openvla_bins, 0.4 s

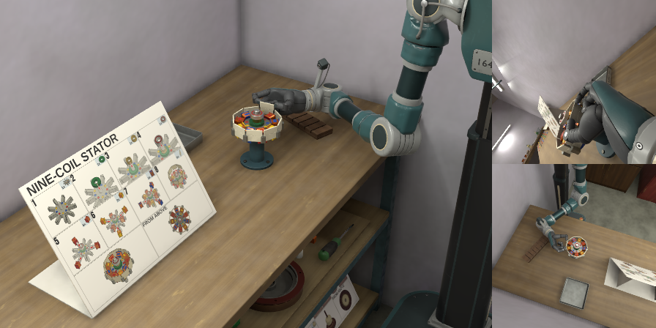R 53 -155 1883, -46 35 -82, -89 -23 40, 22, tips 17 21 107, 17 71 108, 6 45 64, -10 42 58, -22 41 52. Base. Camera 1858, -1 -83 -55

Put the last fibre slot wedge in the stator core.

128 134 132 128 128 128 19 128 128 128 128 128 128 128 128 128 128 128 128 128 128 128 128 128 128
